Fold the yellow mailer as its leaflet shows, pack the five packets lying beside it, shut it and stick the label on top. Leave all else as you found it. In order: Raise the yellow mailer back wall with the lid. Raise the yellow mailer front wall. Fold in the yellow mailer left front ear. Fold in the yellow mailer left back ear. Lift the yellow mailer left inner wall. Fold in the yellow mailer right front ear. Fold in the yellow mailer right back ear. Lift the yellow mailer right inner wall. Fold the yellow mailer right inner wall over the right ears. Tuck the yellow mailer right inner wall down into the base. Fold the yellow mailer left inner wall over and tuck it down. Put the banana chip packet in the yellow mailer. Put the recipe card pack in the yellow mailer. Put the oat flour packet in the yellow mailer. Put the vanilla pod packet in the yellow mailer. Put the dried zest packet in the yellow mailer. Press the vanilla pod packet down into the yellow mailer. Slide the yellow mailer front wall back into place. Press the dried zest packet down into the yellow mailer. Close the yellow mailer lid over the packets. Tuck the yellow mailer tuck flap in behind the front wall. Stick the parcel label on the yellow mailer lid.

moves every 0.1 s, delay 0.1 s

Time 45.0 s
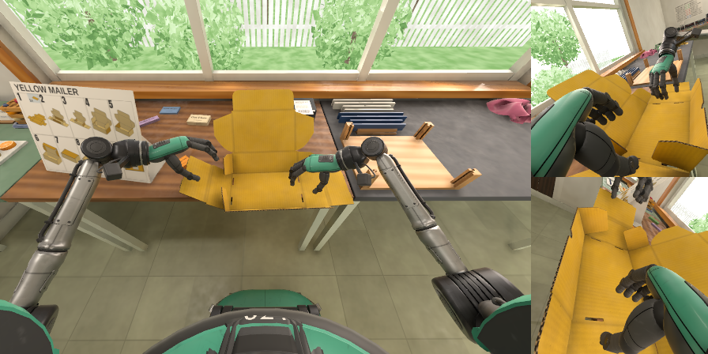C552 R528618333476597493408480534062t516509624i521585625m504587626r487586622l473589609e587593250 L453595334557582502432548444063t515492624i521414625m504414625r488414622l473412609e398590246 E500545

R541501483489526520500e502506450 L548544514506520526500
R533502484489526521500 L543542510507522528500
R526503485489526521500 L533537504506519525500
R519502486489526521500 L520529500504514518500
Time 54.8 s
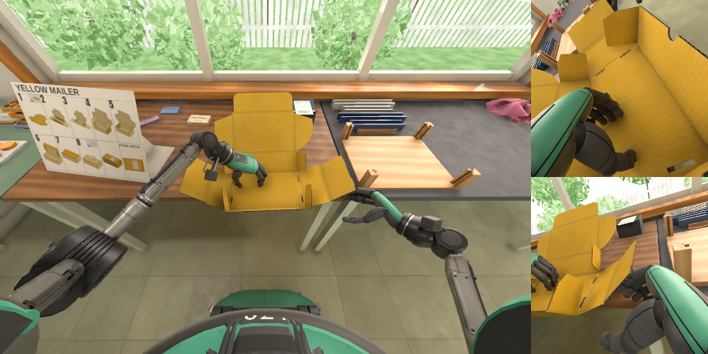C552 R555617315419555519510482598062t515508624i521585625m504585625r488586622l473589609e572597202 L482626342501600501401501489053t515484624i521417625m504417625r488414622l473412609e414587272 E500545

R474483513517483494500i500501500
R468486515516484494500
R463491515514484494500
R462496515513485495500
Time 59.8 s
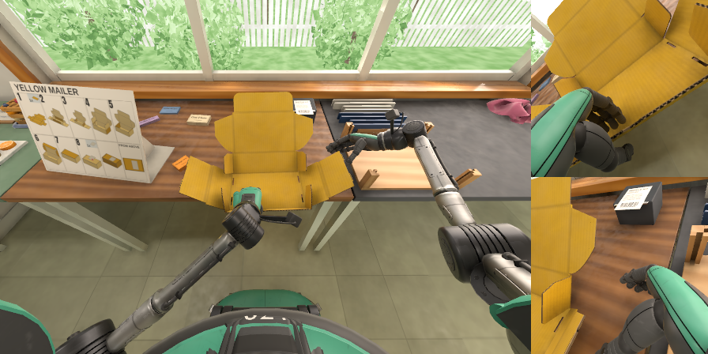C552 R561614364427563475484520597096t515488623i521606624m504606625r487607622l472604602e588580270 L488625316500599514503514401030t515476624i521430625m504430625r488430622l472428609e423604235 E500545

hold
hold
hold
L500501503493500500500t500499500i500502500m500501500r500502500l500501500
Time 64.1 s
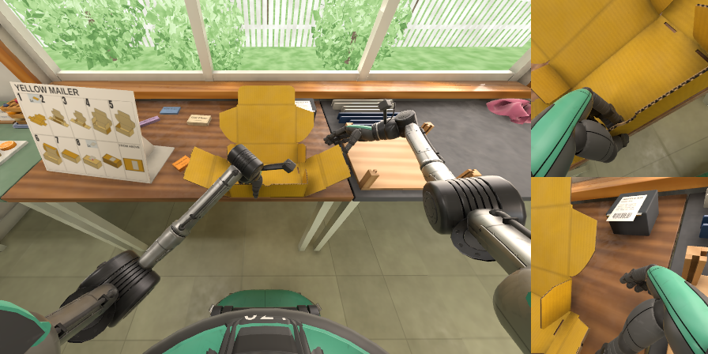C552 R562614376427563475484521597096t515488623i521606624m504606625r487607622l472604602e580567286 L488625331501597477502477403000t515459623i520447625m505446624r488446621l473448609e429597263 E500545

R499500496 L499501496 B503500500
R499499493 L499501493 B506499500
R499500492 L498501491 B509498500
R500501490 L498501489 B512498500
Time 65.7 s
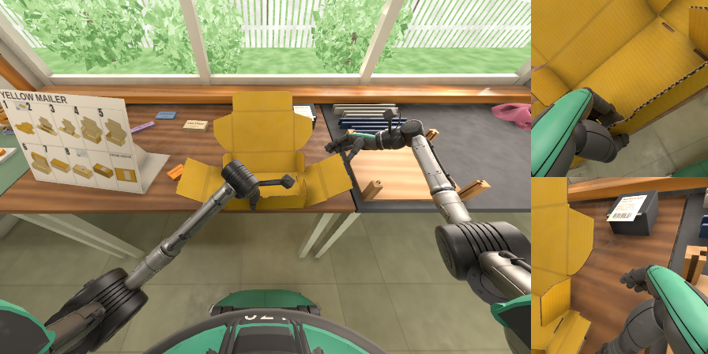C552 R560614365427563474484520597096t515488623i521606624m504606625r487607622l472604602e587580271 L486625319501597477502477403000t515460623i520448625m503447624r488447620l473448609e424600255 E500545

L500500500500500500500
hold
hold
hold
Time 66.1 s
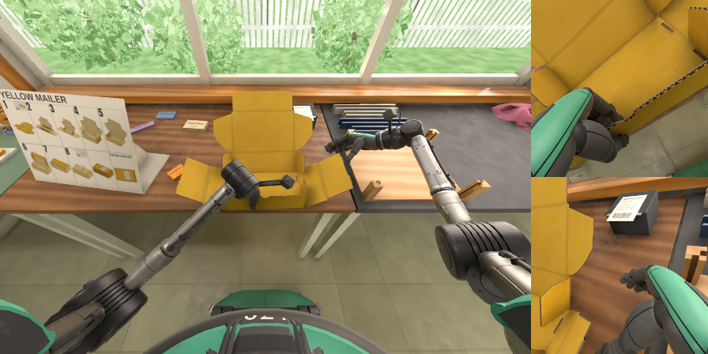C552 R560614365427563474484521597096t515488623i521606624m504606625r487607622l472604602e587580271 L486625319501597477502477403000t515460623i520448625m502447624r488447620l473448609e424600255 E500545

hold
Lm504514491
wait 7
Lt505465480m503515491
hold
hold
Lm499513492
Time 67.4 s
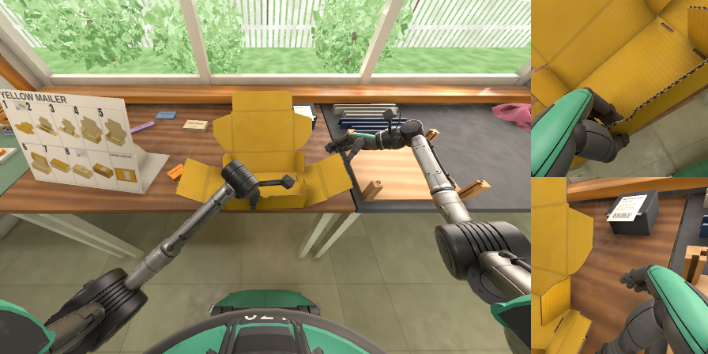C552 R560614365427563474484521597096t515488623i521606624m504606625r487607622l472604602e587580271 L486625319501597477502477403000t515460623i520448625m506447623r488447620l473448609e424600255 E500545

hold
hold
R485504506497496505500
R469506511494493510500
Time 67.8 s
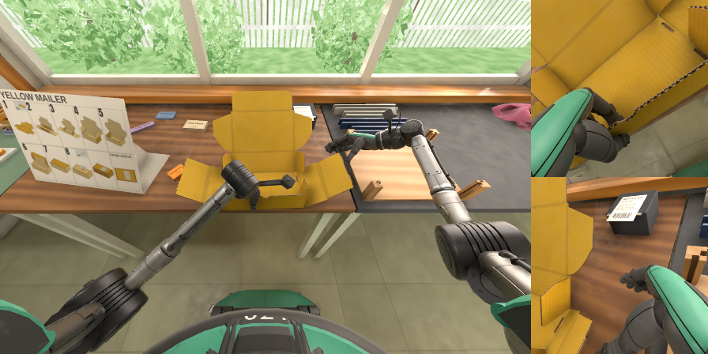C552 R560614365427563474484521597096t515488623i521606624m504606625r487607622l472604602e587580271 L486625319500597477502477403000t516460623i521448625m509447623r488447620l473448609e424600255 E500545

R461502509492494509500
R461497503491497507500
R462496499490498506500 Li499518491r500501500
R462496497489499506500
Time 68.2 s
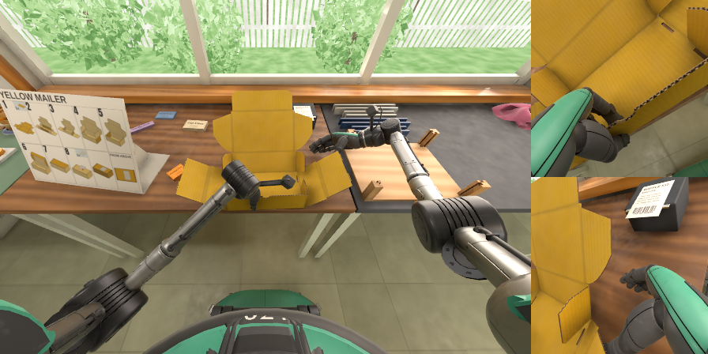C552 R545615368422549462473528592096t515488623i521606624m504606625r487607622l472604602e578576281 L487625319501597477502477403000t516460623i521448624m508447623r488448620l473448609e425600255 E500545

R461497498490500505500
R463499497491500505500
R477497489494500504500 Lm497514491r500502499
R491494480497500503500
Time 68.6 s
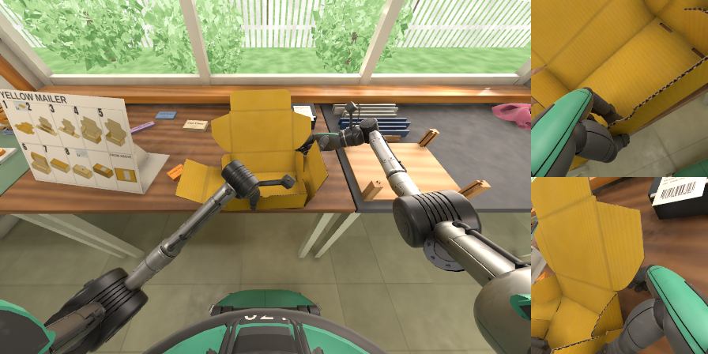C552 R528613367418536455469539587096t515487623i521606624m504606625r487607622l472604602e570576284 L486625319500597477502477403000t515460623i520448624m508447623r488448620l473448609e424600255 E500545

R498492476499501503500t501501500
R498492475500501503500 Li500520490m501513492
R498493475500501503500
R498494477500501503500i501500500
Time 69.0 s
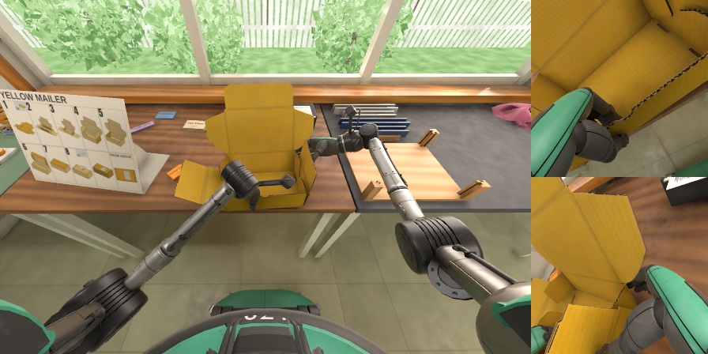C552 R525610357417531454468540586096t515488623i521606624m504606625r487607622l472604602e574586274 L486625319501597477502477403000t514460623i519448625m503448622r487448620l473448609e424600255 E500545

R498496486t501501500
Rt501502500m500499500 L500500500t506464479i499518491m503512493
hold
Rt501503501i499500500m500498500
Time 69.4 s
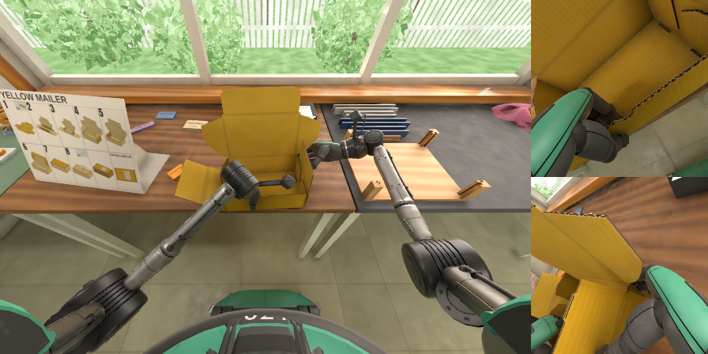C552 R525608351415529455468539586096t515489622i522606624m504608625r487608621l472604602e576590267 L486625319500597477502477403000t515460623i521448625m503448622r487448620l473448609e424600255 E500545

Rr500498500
R500500499 Lt504464479m498513492
Rt502502501m500498501
hold
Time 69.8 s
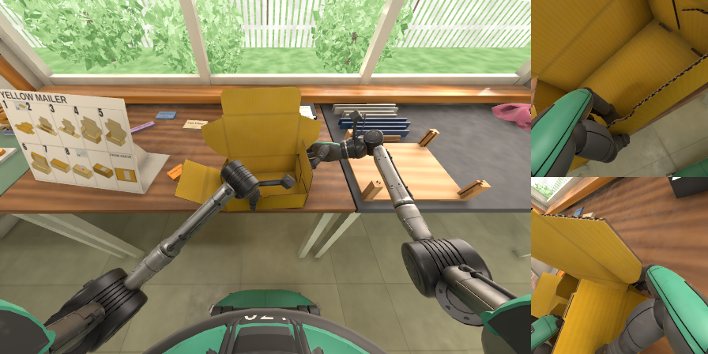C552 R525608351415529455468539586096t515490623i521606624m504607625r487608621l472604602e576590267 L486625319500597477502477403000t515460623i520448625m506448622r487448620l473448609e424600255 E500545

Rm501497500
Rm501497500r500498501 Lm502512493
Rt501501500
hold
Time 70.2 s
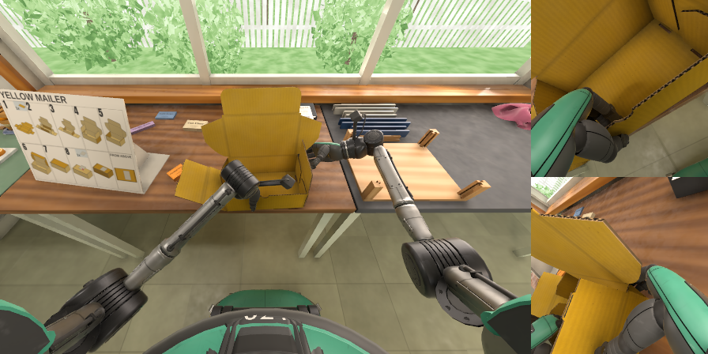C552 R525609351415529455468539586096t516491623i521606624m504607625r487607621l472604602e576590267 L486625319501597477502477403000t515460623i520448625m504448622r487448620l473448609e424600255 E500545

Rt500501500 Lm497514492
hold
Rt500501500m500498501
Rr501498501
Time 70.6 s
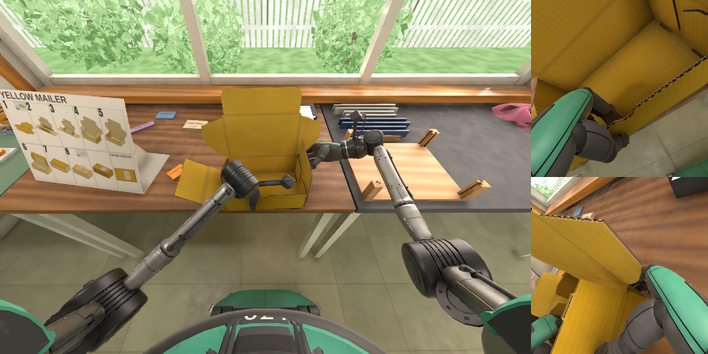C552 R525609351415529455468539586096t516491623i521606624m504606625r487607622l472604602e576590267 L486625319500597477502477403000t515460623i520448624m506448622r487448620l473448609e424600255 E500545

Rt500501500
hold
R493499498500499501500
R486498497r500498500
R482498496501501500500e499504495
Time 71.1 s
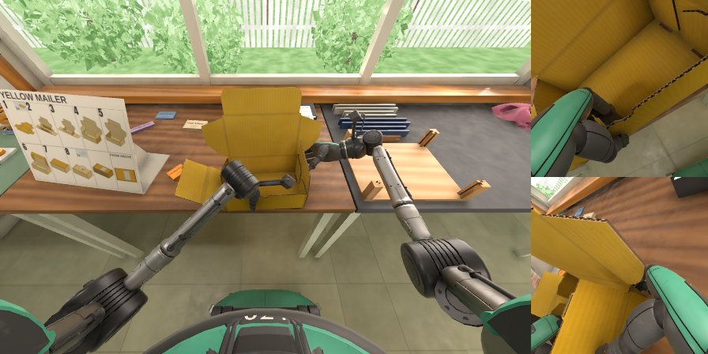C552 R523608351416528455467539586096t515491623i521606624m504607625r488607622l472604602e575590267 L486625319500597477502477403000t514460623i520448624m505448622r487448620l473448609e424600255 E500545

R481499495502503500500 Lt506463479m500512493
R483505494503507500500m499498500
R485512493506511500500
R489516491510510498500r499497501 Lm503509495r501502500
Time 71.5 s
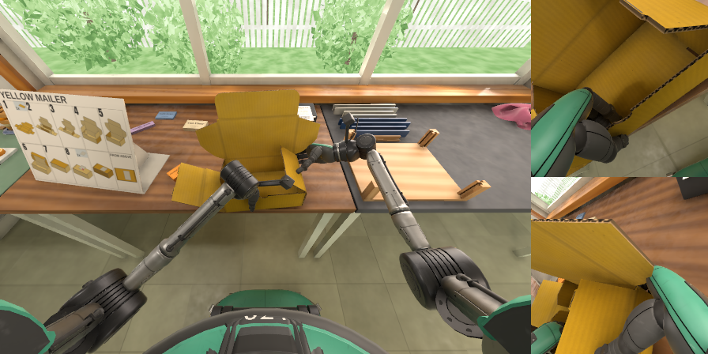C552 R518609350412530462473535590096t517490623i521606624m504606625r488607621l472605602e575592263 L486625319500597477502477403000t513461623i520448624m502449622r487449619l473448609e424600255 E500545

R491517491513506494500
R493513493510502495500r499498501
Rt493503500m500501500
Rt490503501r500501500
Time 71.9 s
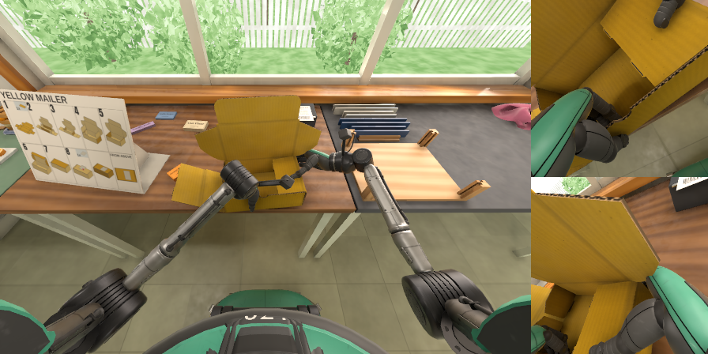C552 R516613349411539474482523596096t524490623i521607624m503605625r487605622l472605602e575597254 L486625319500597477502477403000t514461623i520448624m503449622r488449620l473448609e424600255 E500545

Rt488504501m501502500
Rt486504501i500499501r500501499l499498501
Rt485504500
Rt485503499i500497501r500501500
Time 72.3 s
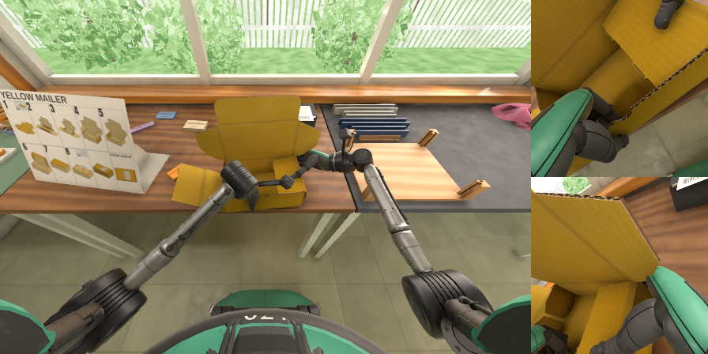C552 R516613349411538474482523596096t521490623i521608623m504606625r487606622l472605602e575597254 L486625319500597477502477403000t514461623i520448624m503449622r488450620l473448609e424600255 E500545

Rt486504499l500497502
Rt486504499 Lt507463479r500502499
Ri500497501
Rl500499501
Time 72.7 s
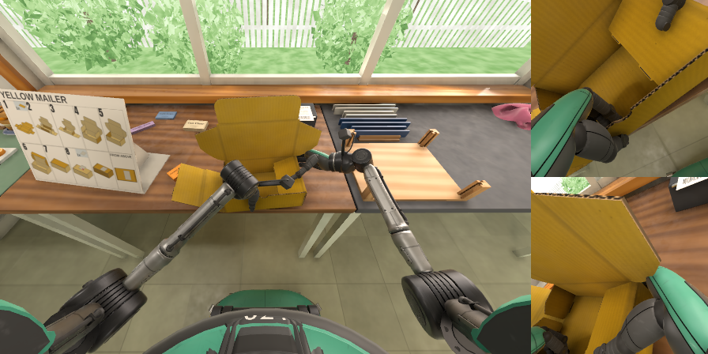C552 R516613349411538475483523596096t517490623i522607624m504607625r487607622l472604602e575597254 L486625319500597477502477403000t514461623i520448624m503449622r488450620l473448609e424600255 E500545

Rt487504500i499497501
Rt486505500
R496505495501499499500
Rt486505499
Rt486505499
hold
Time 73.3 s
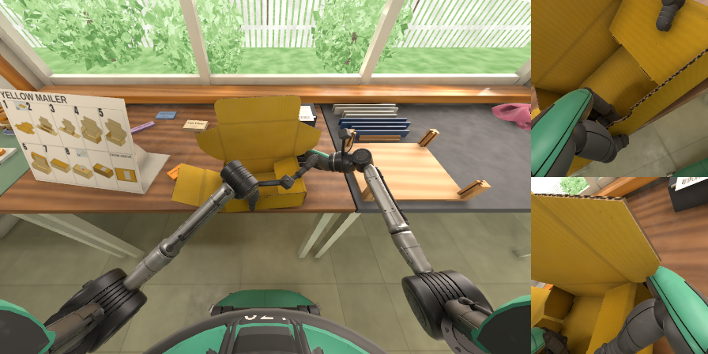C552 R516613349411539475483523596096t516489623i521606624m504607625r487607622l472604602e575597254 L486625319500597477502477403000t514461623i520448624m503449622r488450620l473448609e424600255 E500545

Rt486505499
Rt486505499i499497501l499499500
Lt508463478r500503499
Rt488505500
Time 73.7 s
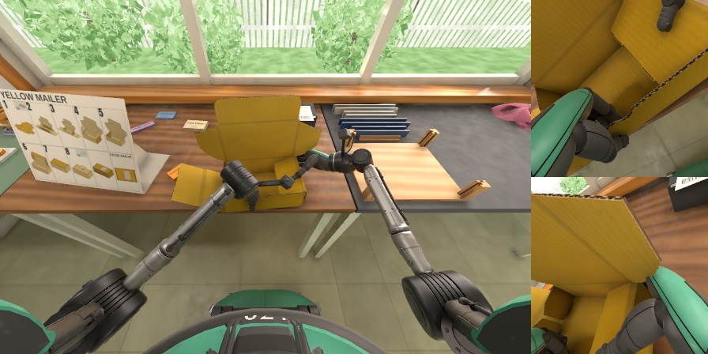C552 R516613349411539476484523596096t514489623i521606624m504607625r487607622l472604602e575597254 L486625319500597477502477403000t514461623i520448624m503449622r488450620l473448609e424600255 E500545

Rt491504500
Rt494504500
Rt494504500i499498501l499500500 Lt506469485i500514494m502507497
R496505495t496503500 L503499501t502487496i500505498m501503499r500501500
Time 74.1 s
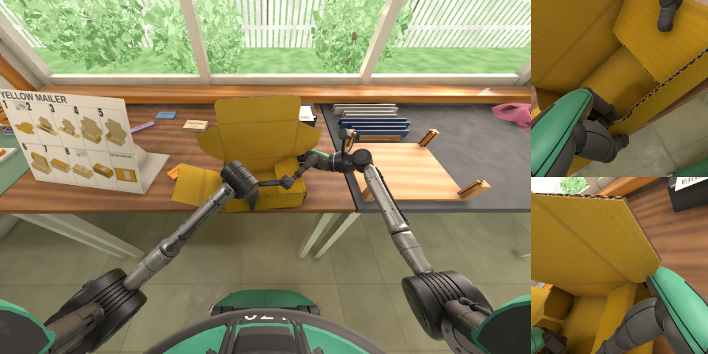C552 R516613349411539476484523596096t515489623i521606624m504607625r487607622l472604602e575597254 L486625319500597477502477403000t514461623i520448624m503449622r488450620l473448609e424600255 E500545

Rt498503500 L503498501t500501500i499500500m499500500r500499500
Rt496503500 L503497501i499499500m499498500r500498500l500498500
R496504496500499499500t500502500 L501495501501500500500t501500499i500497500m499497500r500497500l500497500
L499484498510497500500t501500499i500497500m500496500r500497500l500497500
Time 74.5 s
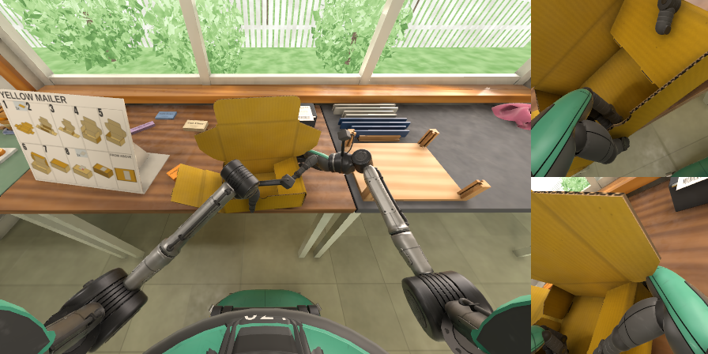C552 R516613348411539475483522596096t518489623i521605624m504607625r487607622l472604603e574597253 L486625319500597477502477403001t513464624i520448625m503449622r487450620l473448609e424600255 E500545

Rt495503500i499500500l499501499 L500472494521494500500t501503499i500493500m499494500r500494500l500494500
Rt492504500 L512470491524491498500t501509500i500488501m500488502r500490501l499486500
Rl499502498 L527475491522489494500t502516500i501483501m501483503r500485501l500483500
Ri501500500 L537482493519489492500t501518501i501481501m501482503r500482502l500484501
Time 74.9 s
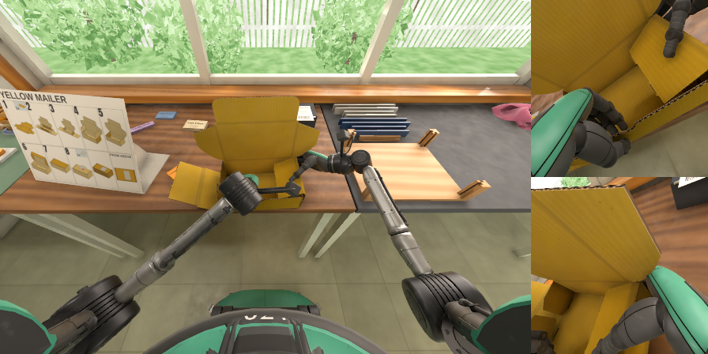C552 R515614348412540474483523596096t519488622i520605624m504607625r487607622l472602603e575597253 L488615318503600501510501401013t514469623i520440625m502441623r487443620l473440609e423600251 E500545

Rl500503498 L541487495515491493500t501518500i501481500m501481501r500480501l499482500
Rt494504501i501501500l500504497 L544492498509495495500t500517501i500482500m501480501r500478501l500483499e534502506
L543498501t500512500i500487500m501486500l501487499e535499511
L530507502r500490500l501493499e524499507
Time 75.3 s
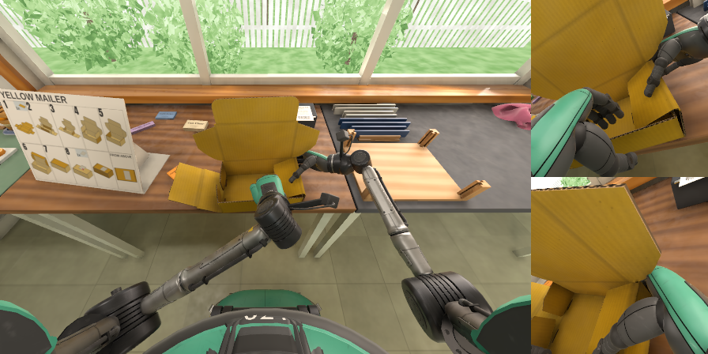C552 R515614348412539474483523596096t519489622i521605624m504607625r487607622l472603603e574597253 L505609317511596524524520405059t515490624i521416626m504417625r487418622l472416610e434603251 E500545

L516514501500500500500e509500500
Rl499502499 L509518501l500498499
Rt494504500l499501499 L508517501
Rt500502500i500501500 L506512500
